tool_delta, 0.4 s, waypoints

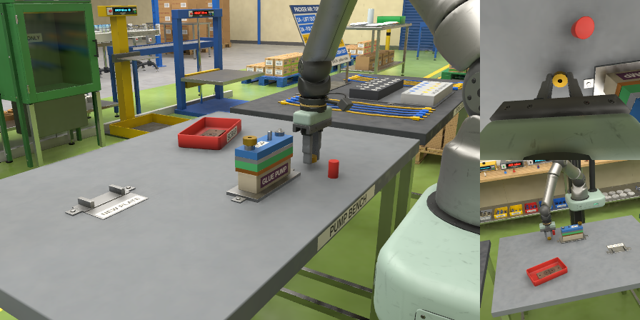R 173 359 1070, 0 100 0, -62 0 -79, 28. Base. Camera 383, 0 32 95, 100 1 0

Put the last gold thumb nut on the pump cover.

R496516451500500427472 B500500500
